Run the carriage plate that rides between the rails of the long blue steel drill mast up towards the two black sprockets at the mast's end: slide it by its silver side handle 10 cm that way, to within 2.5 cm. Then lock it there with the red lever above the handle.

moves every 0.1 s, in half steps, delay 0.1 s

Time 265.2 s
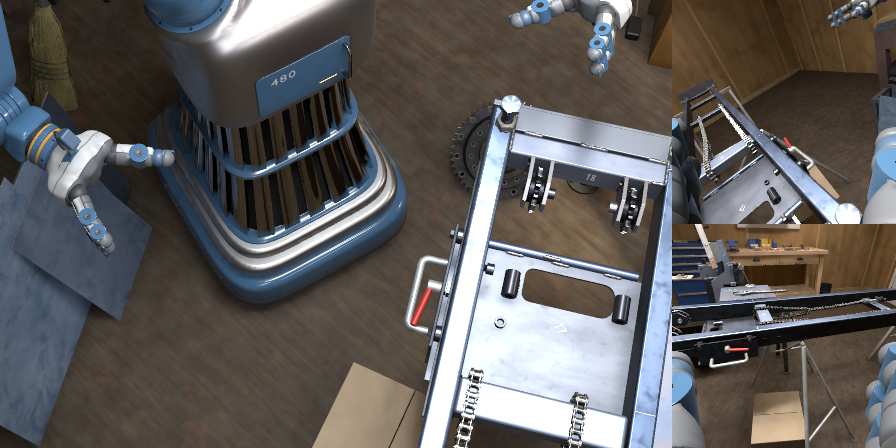C566 R429822405585514449448504415115t500428616i515570617m485570617e391745466 L578821466430508429435532569115t500572616i515429617m485429617e571763538

hold
R515510502504502500500t500505500i500494500m500494500
R538526503512504500500t500511500i500488500m500488500
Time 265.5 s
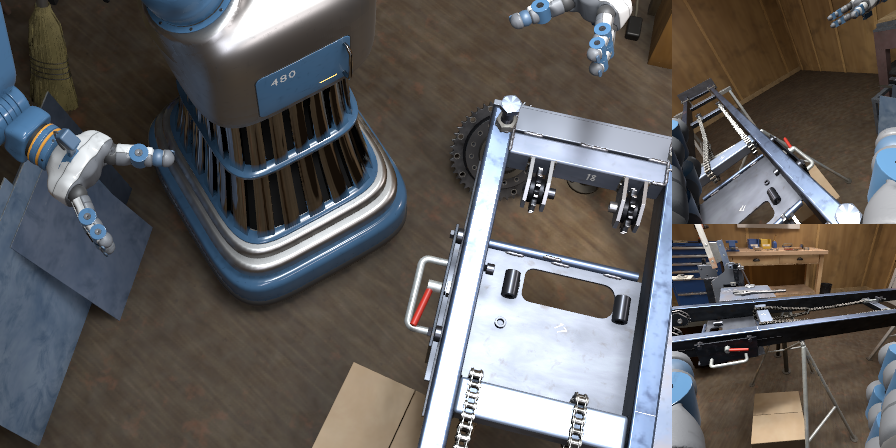C566 R429822405585515449448504415115t500429616i515570618m485570618e391745466 L578821466430508429435532569115t500572616i515429617m485429617e571763538

R562540503516504501500t500511500i500489500m500489500
R577550505521506501500t500510499i500490499m500490499
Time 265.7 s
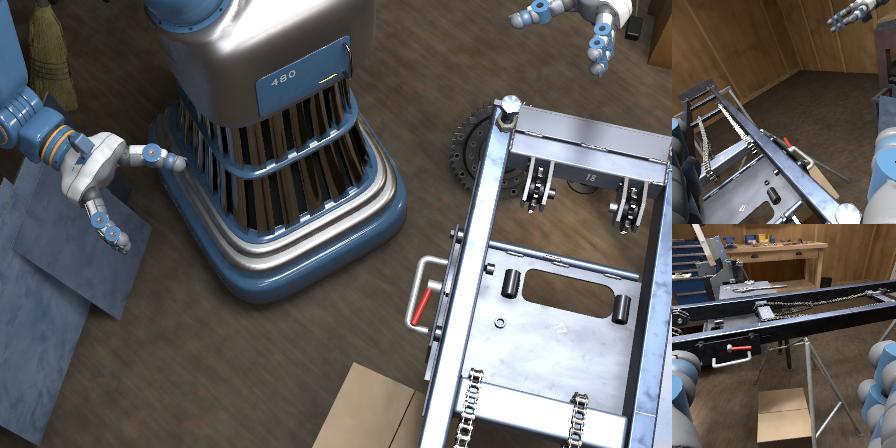C566 R434826405584517448446509416104t500435617i515562618m485562618e392746465 L578822466430508429435532569115t500572616i515429617m485429617e571763537

R585554508525508501500t500510499i500490499m500490499
R589558508528508501500t500511500i500489500m500489500
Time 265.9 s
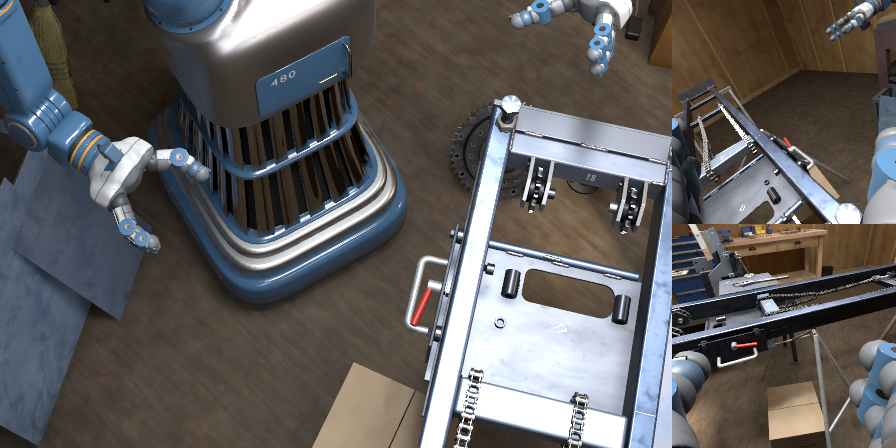C566 R443832406582522448444515418093t500441616i515557618m485557618e393747462 L578822466430508429435532569115t500572616i515429617m485429617e571763537

R590558506529510502500t500511500i500488500m500488500
R587560507529510502500t500512500i500488500m500488500
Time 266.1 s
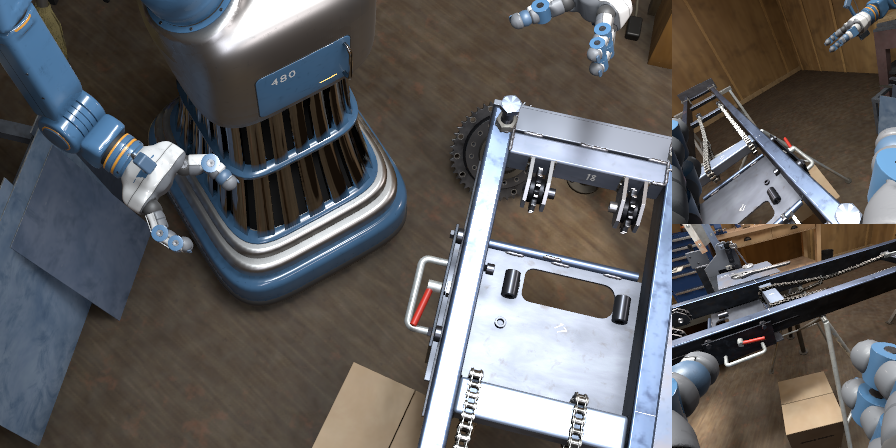C566 R453838407581528448442524422081t500447616i515551617m485551617e394749457 L578822466430508429435532569115t500572616i515429617m485429617e571763537

R587560507531510500500t500511500i500488500m500488500
R587560507532510501500t500511500i500488500m500488500
